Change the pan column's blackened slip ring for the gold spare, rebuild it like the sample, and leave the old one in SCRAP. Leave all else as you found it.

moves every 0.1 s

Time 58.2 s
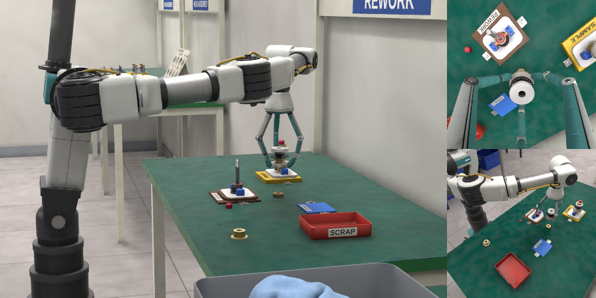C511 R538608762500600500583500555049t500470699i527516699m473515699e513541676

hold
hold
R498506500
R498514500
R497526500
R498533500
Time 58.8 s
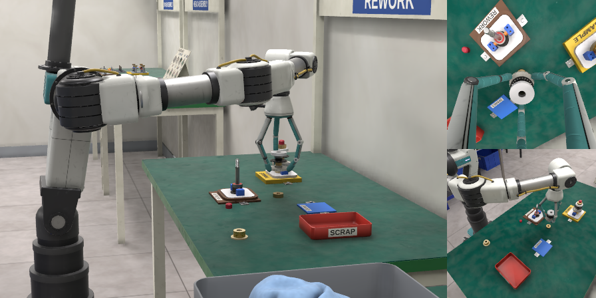C511 R538611762500600500583500555049t500470699i527516699m473515699e514543676

R498537500
R499536500
R499528500
R498521500
R498515500
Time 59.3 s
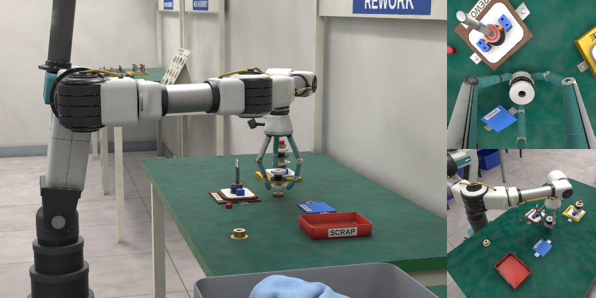C511 R538624762500600500583500555049t500470699i527516699m473515699e514549676

R498512500
hold
hold
R499500501i487491496m514492496
hold
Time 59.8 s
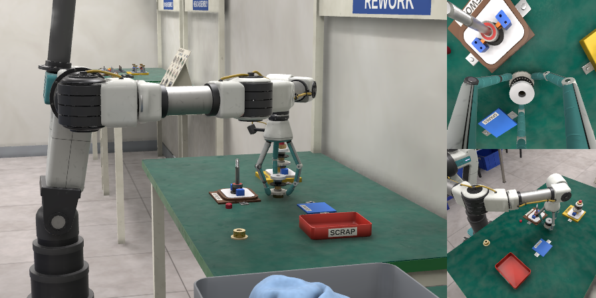C511 R537628762500600500583500555049t500470699i527516699m473516699e514551676

hold
Rt500507498i490494497m511494497
R499499500t500503499i496498499m503498499
Rt500499500i500501500m499500500
R499497500t500499500i501501500m499501500
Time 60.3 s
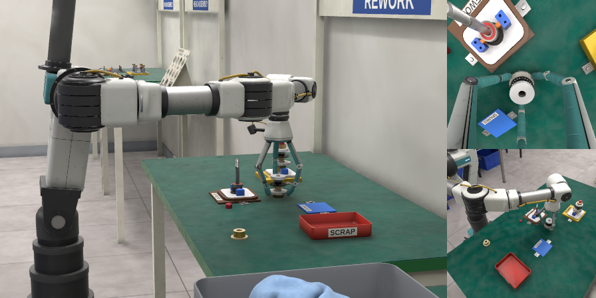C511 R538628762500600500583500555051t500469699i528516699m472516699e514551676

R499489500t500498500i502501500m498501500
R499478500t500498500
R499466501
R498458500499501500500
R496451501499504500500t500499500i501500500m499500500
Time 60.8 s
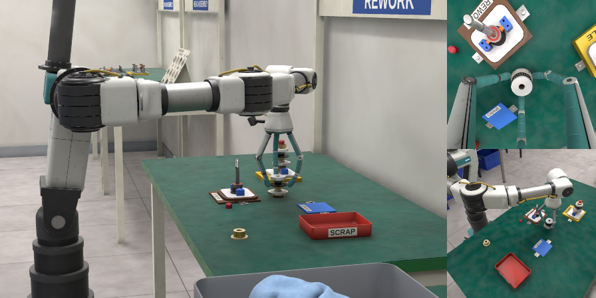C511 R538620762500600500583500555055t500466699i529517699m470517699e514547676

R491446501499510500500
R480448500500525500500
R468452499500541500500
R457462499500556500500i500501500
R451471499500566500500
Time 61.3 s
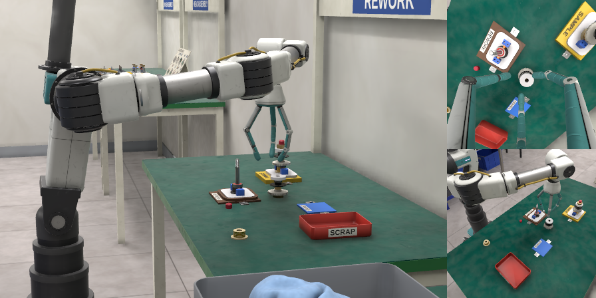C511 R530602762500600500597500523056t500466699i530517699m470517699e514537674

R447478499500571500500t500499501
R447484499500571500500
R453495499500563500500e499491499
R462508499500552501500
R475519499500535501500
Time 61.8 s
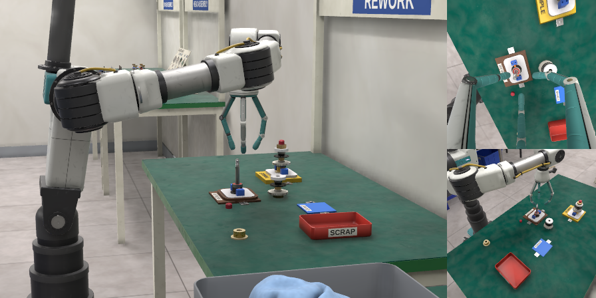C511 R512597761501600500581499441057t500465700i530518699m470517699e514532673

R486523500500520501500
R493519500
hold
hold
hold
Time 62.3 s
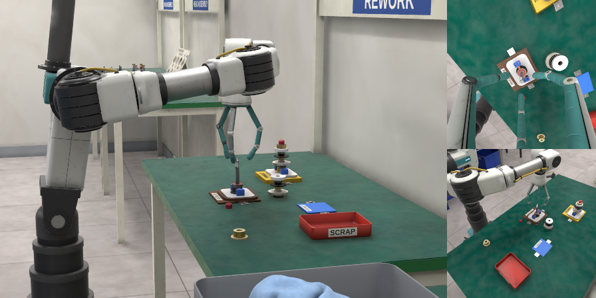C511 R509603761500600500570500428057t500465700i530518699m470517699e514535672

hold
R499508501t500503500i498499500m502499500
R500518501t500506500i493496500m504498500
R500529501i496497500m504498500
R500535501t500506500i496497500m504498500
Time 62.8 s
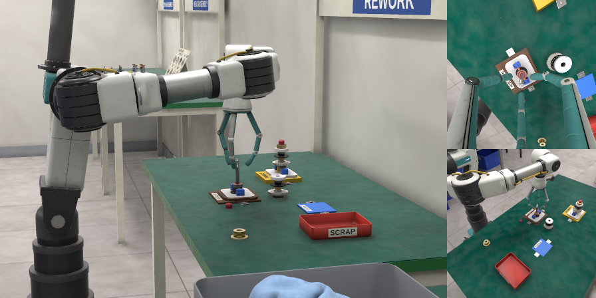C511 R509609761500600500570500428047t500470700i525515699m473515699e514537672

R500537501t500505500i497498500m504498500
R499536501m504498500
R499530501t500504499i496498499m504498499
R499523501t500508498i491495498m510495498
R499514500t500499500i500500501m501500500
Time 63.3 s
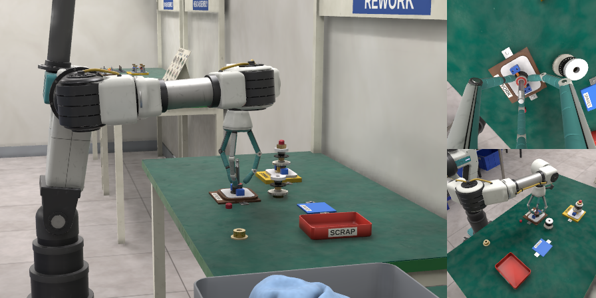C511 R509621761500600500570500428028t500480698i517510698m482511698e515544672

Rt500497501m498501501
Rt500495501
Rt500499500
hold
hold
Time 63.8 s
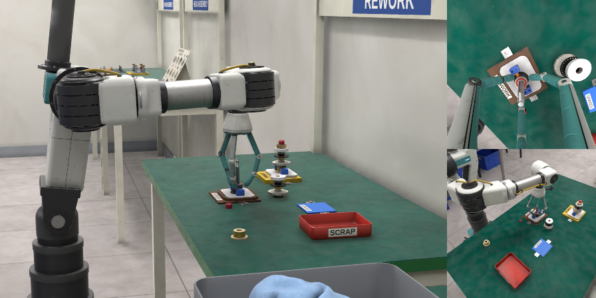C511 R509622761500600500570500428037t500475699i522513700m479512699e515545672

Rt500505500i495497499m504498500
hold
Rt500505500i495497500m504498500
Rt500505500i496498500m503498500
Rt500499500i501500500m504498500
R499498501t500503499i496498499m503498499
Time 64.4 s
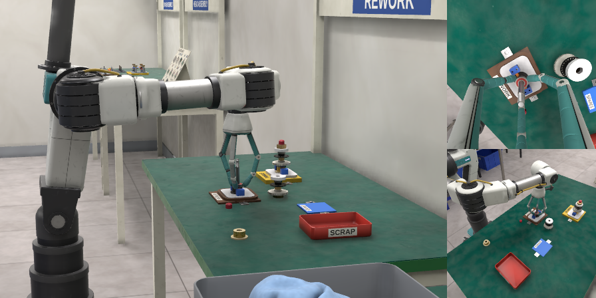C511 R509622761500600500570500428028t500479700i518510700m483510700e515545672

R499491501t500507498i491494497m508495497
R499482501t500509497i489494496m508495497
R498470501
R498462501t500507498
R499458501m509495497
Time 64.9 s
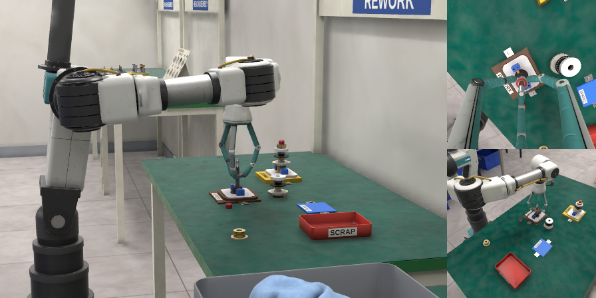C511 R509616761500600500570500428025t500481699i516510699m483510699e515542672

R499456501i492493497
R499455500
R499455499
R498459493
R498465486
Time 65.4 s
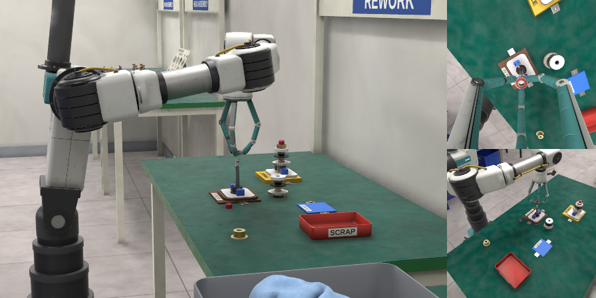C511 R509598761500600500570500428025t500481699i516509699m483509699e514533672

R498478471
R499490458
R499501444499500500500
R498507435m509496497
R498511430
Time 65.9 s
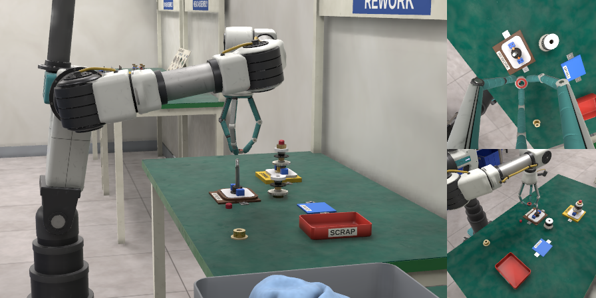C511 R509595743500600500570500428025t500481699i516509699m483510699e518531657

R497512428
R498513427t500508498i490493497m511495497e504508428
R498513427t500509497i488492496m512494496
R498513427t500510497i487492495m513494495
R497512428t500509498i488492496m511494496
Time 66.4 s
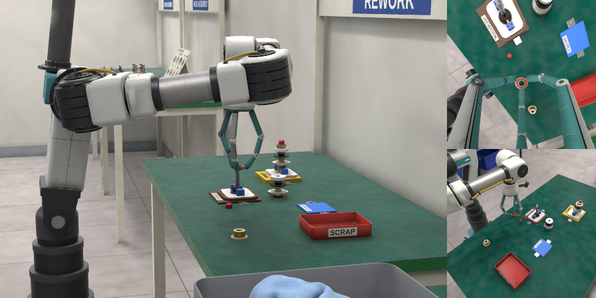C511 R509601714500600500570500428025t500481699i517509699m484510699e520534629

R497512428t500507498i489493496m510495497
R497512428t500506499i491494497m508495498
R498512427
R498513428e471512425
R498514430t500507498m509496497e466511426
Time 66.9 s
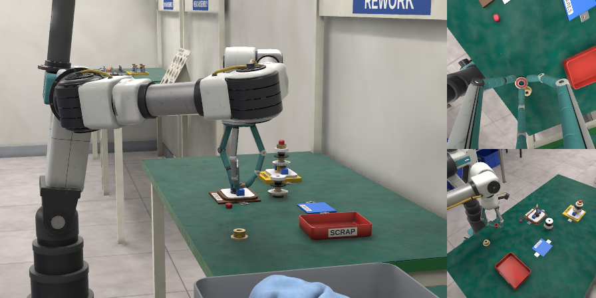C511 R509605689500600500570500428025t500481699i517509699m484510699e513539601

R497517435
R497523447
R498530461
R499530477
R499527489
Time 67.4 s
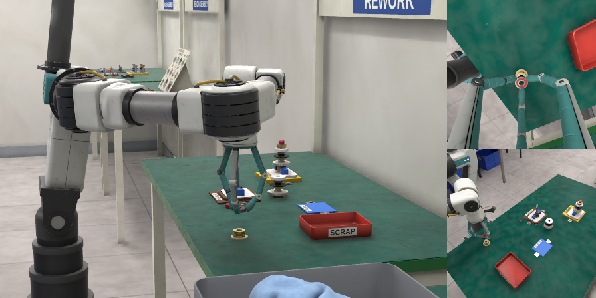C511 R509616669500600500570500428025t500481699i517509699m484510699e502545581

R499517496
hold
hold
hold
hold
R498504501
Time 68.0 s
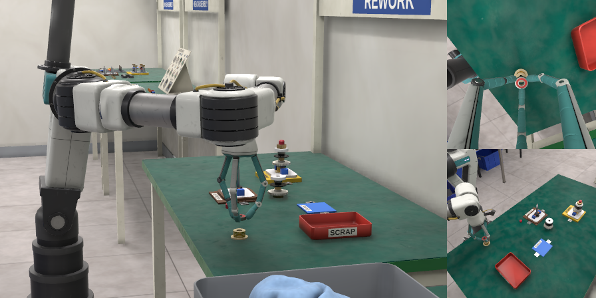C511 R509619668500600500570500428025t500481699i517509699m484510699e502547580

R498510502
R498514502
R498515502
R498513501
R498510501i490495497m508495497
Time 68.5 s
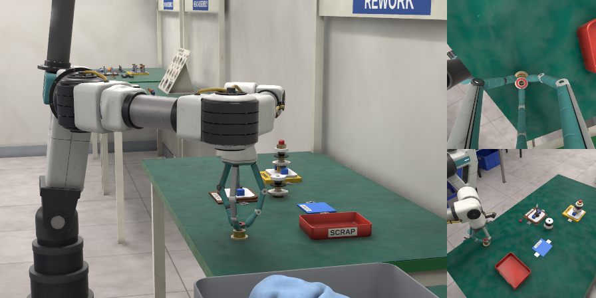C511 R509624668500600500570500428025t500481699i517509699m484510699e502549580

R499507501
hold
R499501501501500500500
hold
hold
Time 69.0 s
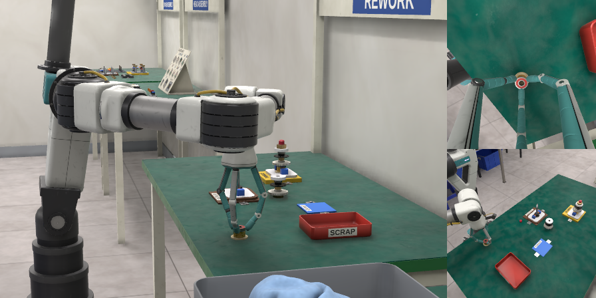C511 R509626668500600500570500428025t500481699i516510699m483510699e502550580

hold
Rt500505499i493495498m507496498
Rt500502499i498498499m502499499
Rt500499500i501500500m499500500
R499497501t500499500i501501500m499501500
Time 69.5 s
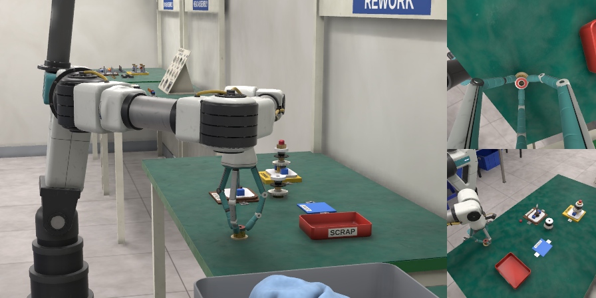C511 R509626668500600500570500428028t500480699i517511699m482510699e502550580

R499488501t500498500i501501500m499501500
R499477503t500498500i502501500m498501500
R499463511500502500500t500497500i502501500m498501500e505483507
R499454522500504500500i502501500m498501500
R499455542499507500500i502501500
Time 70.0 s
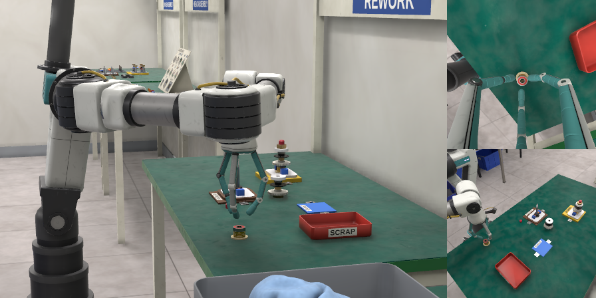C511 R509617670500600501569501427033t500477699i520512699m480512699e503546582

R498462561499509500500t500499500
R498471576499511500500i501500500
R497476585500512500500e535483581
R497479588500513500500e529483584
R497480589501513499500e522484585
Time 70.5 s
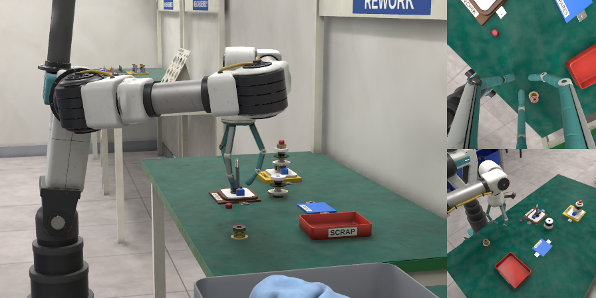C511 R508606697500600500558500419035t500476699i521512699m479512699e516539610

R497480588501513499500e515485585
R497480588501513499500e509487583
R497480588501513499500e502485585
R497481588501513500500
R497481589501513500500
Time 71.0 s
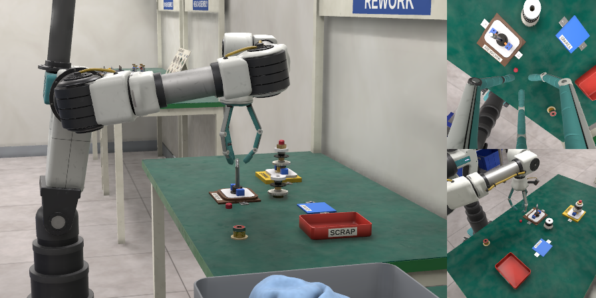C511 R508598731500600500543500410035t500476699i521512699m479512699e520532643

R497482588501513499500
R497488585501513499500
R497498580501512499500
R497517566501510499500
R498537551501507499500
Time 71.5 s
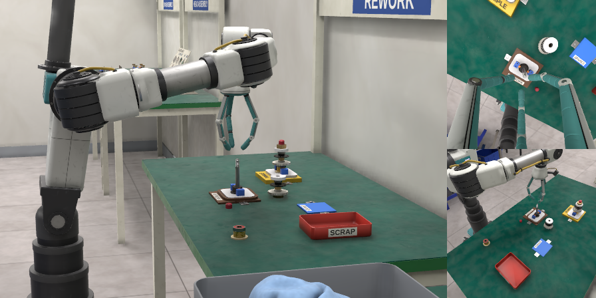C511 R507597764500600500527500404035t500476699i521512699m479512699e513530674

R499556531
R499566517
R499562507
R499552502500501500500
R499539500
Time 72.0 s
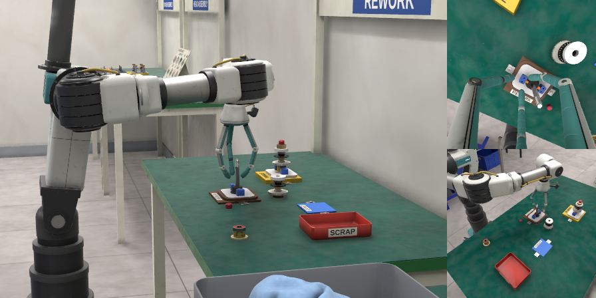C511 R507619770500600500524500403035t500476699i521512699m479512699e511542681

R499529500
R499519500
hold
hold
hold
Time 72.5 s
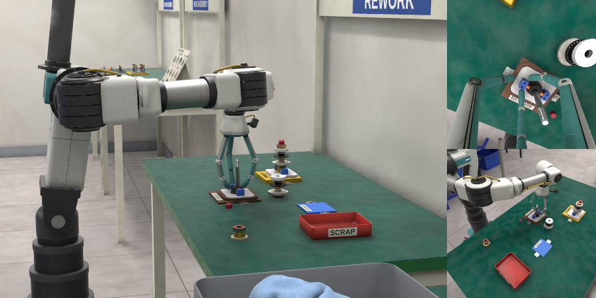C511 R507625770500600500524500403035t500476699i521512699m479512699e511546682

hold
Rt500502501i498499501m502499501
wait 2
Rt500502501i497498500m502498500
Ri497498500m503498500
Rt500502501i497498500
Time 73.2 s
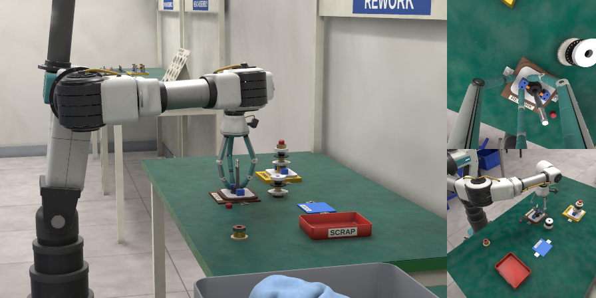C511 R507625770500600500524500403028t500479701i517510700m482510700e511546682

Rt500503500i497498500m503499500
Rt500504499i496498499m504498499
Rt500504499i496498499
Rt500504500i495498499m504498499
Rt500503500m505499499
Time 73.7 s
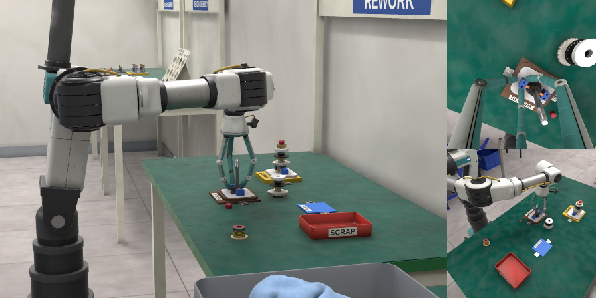C511 R507625770500600500524500403022t500484700i516509700m484509700e511546681

Rt500503500
Rt500504499i495498499
Rt500504499m505500499
hold
R498494500
